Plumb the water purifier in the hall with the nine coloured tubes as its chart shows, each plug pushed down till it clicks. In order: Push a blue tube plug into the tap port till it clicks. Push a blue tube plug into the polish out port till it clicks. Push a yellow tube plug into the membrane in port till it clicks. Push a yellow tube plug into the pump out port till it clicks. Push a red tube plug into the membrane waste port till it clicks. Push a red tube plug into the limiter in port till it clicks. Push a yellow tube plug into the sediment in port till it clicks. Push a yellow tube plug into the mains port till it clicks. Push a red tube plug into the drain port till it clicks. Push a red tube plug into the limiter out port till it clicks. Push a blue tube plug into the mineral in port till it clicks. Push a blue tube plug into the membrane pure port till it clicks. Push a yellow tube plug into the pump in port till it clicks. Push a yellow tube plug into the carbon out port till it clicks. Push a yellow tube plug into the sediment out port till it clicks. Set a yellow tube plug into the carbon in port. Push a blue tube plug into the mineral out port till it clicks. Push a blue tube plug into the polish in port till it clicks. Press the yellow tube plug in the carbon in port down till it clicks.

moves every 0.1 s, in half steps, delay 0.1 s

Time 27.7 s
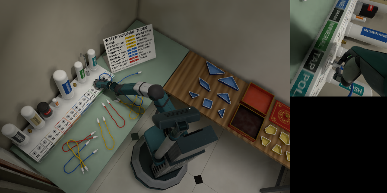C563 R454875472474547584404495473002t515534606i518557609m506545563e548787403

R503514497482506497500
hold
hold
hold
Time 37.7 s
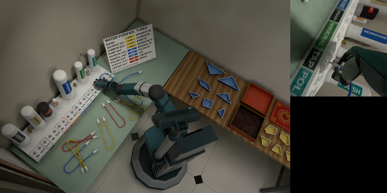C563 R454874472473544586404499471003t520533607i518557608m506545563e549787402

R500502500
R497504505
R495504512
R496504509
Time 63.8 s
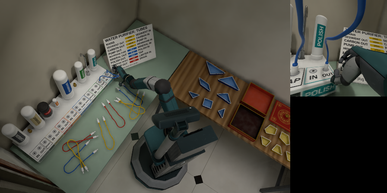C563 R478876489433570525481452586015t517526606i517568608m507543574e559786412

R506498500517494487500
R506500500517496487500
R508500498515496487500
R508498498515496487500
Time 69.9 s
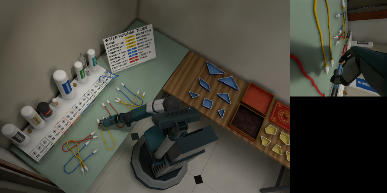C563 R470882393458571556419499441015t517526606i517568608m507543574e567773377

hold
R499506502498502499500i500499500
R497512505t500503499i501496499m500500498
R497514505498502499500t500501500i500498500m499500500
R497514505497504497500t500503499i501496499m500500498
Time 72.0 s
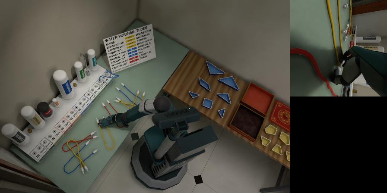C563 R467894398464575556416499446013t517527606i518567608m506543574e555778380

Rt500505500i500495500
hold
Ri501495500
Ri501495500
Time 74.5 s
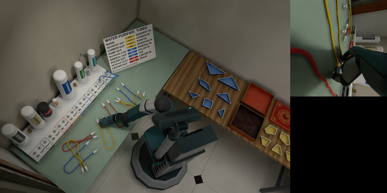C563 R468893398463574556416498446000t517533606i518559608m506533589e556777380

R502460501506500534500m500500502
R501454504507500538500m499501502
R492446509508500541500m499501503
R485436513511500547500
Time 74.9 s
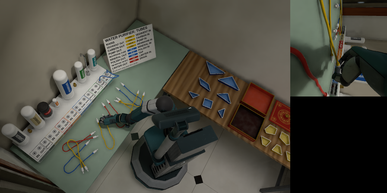C563 R467884398446561559418480446000t517533606i518559608m505533592e559776379

R485426513514500550500
R490420509515500554500
R497412505518500557500
R501408502522500556500
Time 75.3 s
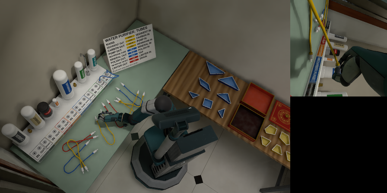C563 R464866400429531563430457443000t517533606i518559608m505533593e557777380

R502400499525502551500
R502392499526504549500
R507382496527506542500
R514376492528508538500m501500497
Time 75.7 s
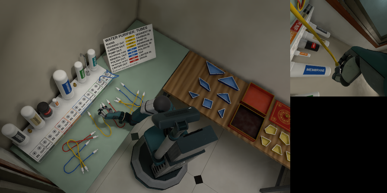C563 R464843400426493567447446435000t517533606i518559608m505533593e555778380

R518366489526508532500m501500498
R517370487520506527500m500500499
R512418490511504516500
R505470496
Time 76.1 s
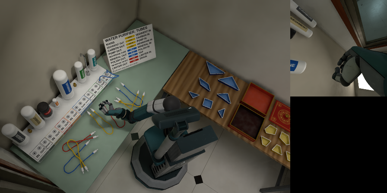C563 R468814398434467567455447429000t517533606i518558607m506533591e570772377

hold
hold
R503438497498498509500
R507378494498496513500
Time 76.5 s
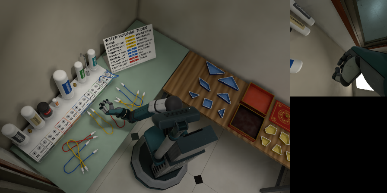C563 R468813398434466567455446429000t517533606i518558607m505533591e570772377

R512350490498496513500
R505350488499496511500
R487358483498494509500
R472378475498492507500
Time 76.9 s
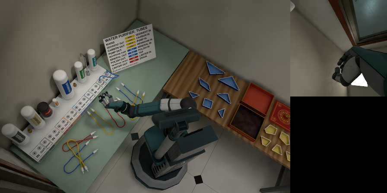C563 R468778396435460565463441428000t517533606i518558607m505533591e592769374

R457454460493484504500
R450538450486476502500
R466594454475468501500
R489612468468466499500
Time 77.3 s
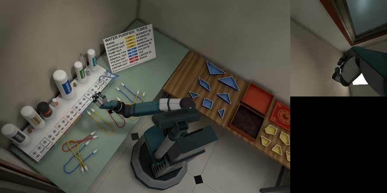C563 R459780387426465558476433430000t517533606i518558607m505533591e584769374

R497598488462466496500
R485578506459468495500
R473562520457470496500
R465554529453470495500
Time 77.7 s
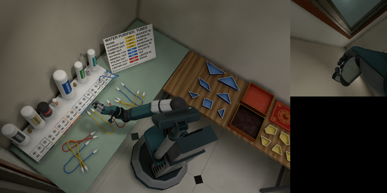C563 R457797386414481548488417445000t517533606i518558607m505533591e576771375

R459548532452470493500
R459544532452472493500
R467544528452474493500
R476546524452474491500
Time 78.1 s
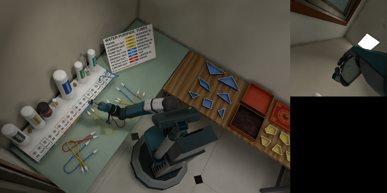C563 R448808392405499532493403476000t517533606i518558607m505533591e566773377

R483546520451476487500
R484544517452478485500
R485544515451480481500
R485544515448482479500
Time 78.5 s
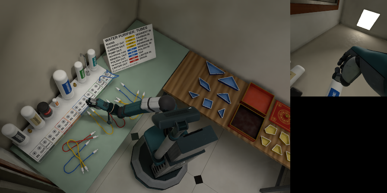C563 R444819395402516512485402509000t517533606i518558607m505533591e561775379

R488542516448484478500
R487544514449488475500
R487546514451492474500
R487550514451494473500
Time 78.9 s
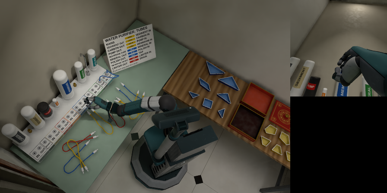C563 R441829397406533491467416543000t517533606i518558607m505533591e562775380

R487554514452498470500
R487556514453500466500
R487558512452504462500
R489560512453506459500
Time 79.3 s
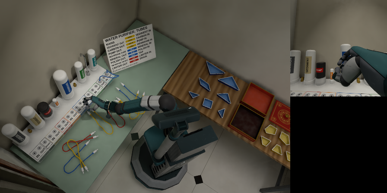C563 R438841399415547475450446568000t517533606i518558607m505533591e562775381

R487562512457508460500
R484566515460510462500
R469572523466512468500
R454572534474512476500
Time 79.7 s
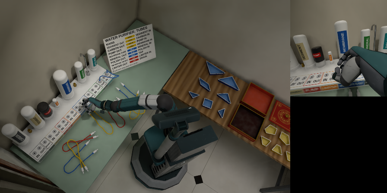C563 R435856401428559463446485583000t517533606i518558607m505533591e559776382

R436566545484512486500
R428558552491510492500
R435550548497506497500
R450542537500504500500
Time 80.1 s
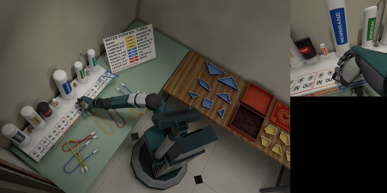C563 R421870409431562462451500587000t517533606i518558607m505533591e544786387

R473524522
hold
hold
hold
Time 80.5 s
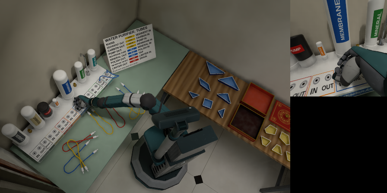C563 R416874413431562463452500588000t517533606i518558607m505533591e537792389

hold
hold
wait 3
R519496486t499489501i498514501m501509485
R540494474500498500500t498481506i497524507m501508484
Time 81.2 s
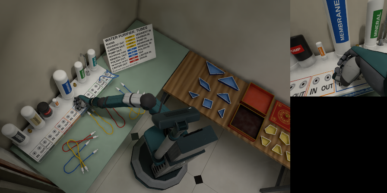C563 R417874413430561463452499588000t517533606i518558607m505533591e537792389

R551492467500496500500t498481513i496530517m500508489
R554494464500496500500t500479516i498519515m500503498
R563492457500496500500t500486512i500508508m500503498
R571488450500494500500t501492505i501502502
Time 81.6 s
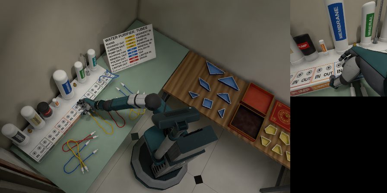C563 R428873406431561461450499587042t516508621i514589624m506542576e543786387

R570482455502494499500t500499501
R560476464505492496500t499499501
R540472480518486491500
R522470496531480485500
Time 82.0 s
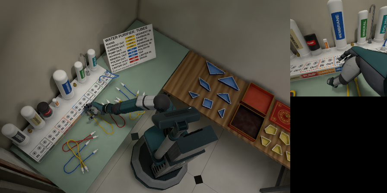C563 R442868398434564460446497584049t516504624i515590625m506544574e555778382

R510474505539476483500
R507478509541474482500
R507484509541474482500
R509488510541474482500
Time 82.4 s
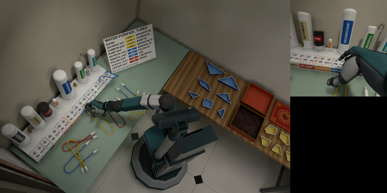C563 R445864399449581471431482570050t515503625i515590625m506544574e561775381

R511492509539472483500
R510496507537472483500
R510498505535472484500
R510498507535472486500
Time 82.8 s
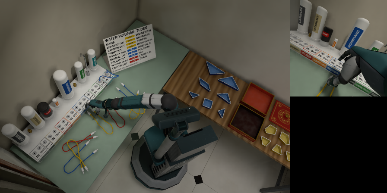C563 R448863402465593487416475548050t515503625i515590625m506544574e564774381

R510498507535472486500
R510498507535470484500
R512500505535470484500
R512500505533470484500
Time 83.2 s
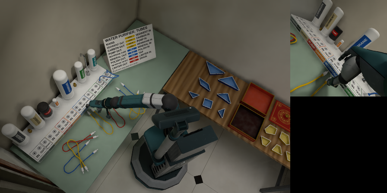C563 R450863404477597506405476522050t515503625i515590625m506544574e565774381

R512500507533468484500
R512500507533468484500
R512500507533468484500
R512502507533468484500
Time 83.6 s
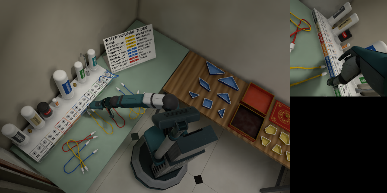C563 R454863406485595527401487491050t515503625i515590625m506544574e565774380

R512512507531466485500
R514522506531466485500
R515538508531466485500
R515552508531466485500
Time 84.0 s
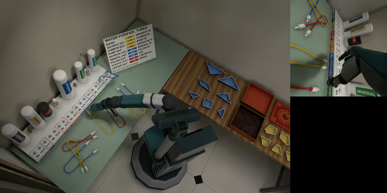C563 R456866408486589543405501468050t515503625i515590625m506544574e565774380

R515564508529466485500
R515564508527468486500
R510542505516480491500
hold
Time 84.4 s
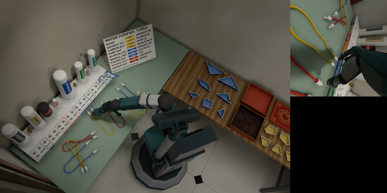C563 R459879410483580557416519449050t515503625i515590625m506544574e560776382

R500500500502498499500
hold
hold
hold
hold
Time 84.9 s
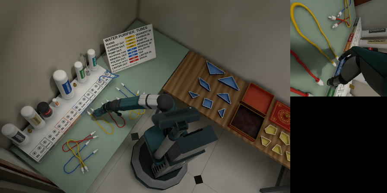C563 R459879410482580558417520447050t515503625i515590625m506544574e559776382

hold
R501506502
R501514502498502501500
R499518504
R499518504
R501516504
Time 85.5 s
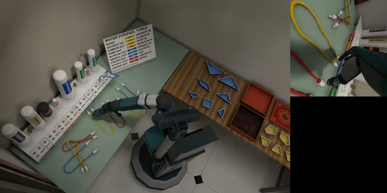C563 R459882411483580558417520448050t515503625i515590625m506544574e558777382

R501516502501502502500
R501516502
R499516502
R499520502
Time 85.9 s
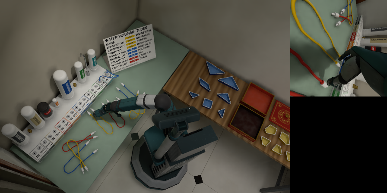C563 R459885411483580558416519449050t515503625i515590625m506544574e555778383

R501522502
R509516508500502500500
R515506515500504500500
R520500519500504500500
